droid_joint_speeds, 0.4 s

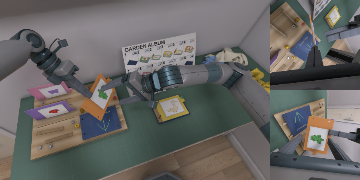R joints 76 20 -71 118 -123 62 -56, 575 153 1003, 35 72 -60, 28 53 80, 104. L joints 122 43 -126 86 143 -80 171, 596 251 1025, -25 -42 -87, -52 -70 49, 1. Torso joints 630. Base. Camera 232 176 1522, 54 -19 -82, -32 -95 1

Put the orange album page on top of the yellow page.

[0.00, -0.04, -0.01, -0.04, -0.02, -0.03, -0.03, 0.19, 0.32, -0.08, -0.59, 0.14, 0.47, 0.29, -0.09, 1.00, 0.003, 0.000, 0.000, 0.000]
